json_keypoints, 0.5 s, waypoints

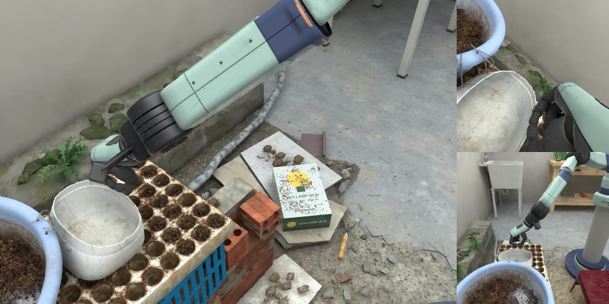R 218 758 312, -1 5 -100, 62 79 4, 0, tips 18 40 106, 20 53 108, 6 44 67, -10 41 59, -21 41 54. Camera -335 557 939, 71 0 -70, -4 -100 -4
{"arm": {"points": [219.1, 752.1, 431.9, 212.1, 750.4, 311.7, 224.4, 766.1, 312.4], "thumb": [17.7, 39.6, 106.4], "index": [19.7, 52.8, 108.3], "middle": [6.5, 43.7, 66.7], "ring": [-10.3, 41.1, 59.2], "little": [-21.3, 40.5, 53.5]}}

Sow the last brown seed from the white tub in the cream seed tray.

{"arm": {"points": [286.4, 671.8, 387.3, 281.1, 668.4, 267.0, 297.2, 680.2, 267.6], "thumb": [17.6, 41.7, 104.8], "index": [20.0, 50.0, 106.8], "middle": [6.4, 43.7, 66.6], "ring": [-10.5, 41.3, 59.0], "little": [-20.8, 40.5, 53.4]}}
